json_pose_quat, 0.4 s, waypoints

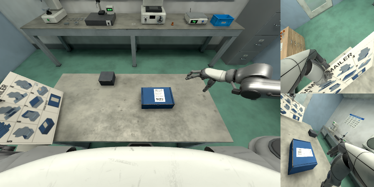R 490 -339 235, 18 17 -97, 67 70 25, 104, tips 9 -10 133, 26 112 135, 7 113 135, -11 44 71. L 357 733 261, 12 -48 -87, 20 -84 50, 0, tips 17 -42 133, 24 -55 135, 3 -54 134, -11 -54 131. Base. Head 0 56. Camera 124 2 677, 56 0 -83, 0 -100 0
{"right": {"position": [0.490, -0.339, 0.235], "rotation": [0.051, 0.368, 0.921, 0.113], "gripper": 0.104, "thumb": [0.009, -0.010, 0.133], "index": [0.026, 0.112, 0.135], "middle": [0.007, 0.113, 0.135], "ring": [-0.011, 0.044, 0.071]}, "left": {"position": [0.357, 0.733, 0.261], "rotation": [0.256, 0.959, 0.115, 0.031], "gripper": 0.000, "thumb": [0.017, -0.042, 0.133], "index": [0.024, -0.055, 0.135], "middle": [0.003, -0.054, 0.134], "ring": [-0.011, -0.054, 0.131]}, "base": [0.000, 0.000, 0.000], "head": [0.001, 0.978]}

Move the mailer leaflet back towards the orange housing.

{"right": {"thumb": [0.009, -0.011, 0.133]}, "left": {"position": [0.356, 0.733, 0.271], "rotation": [0.258, 0.959, 0.115, 0.030], "thumb": [0.021, -0.082, 0.110], "index": [0.020, -0.032, 0.122], "middle": [0.005, -0.044, 0.128], "ring": [-0.011, -0.049, 0.128]}}
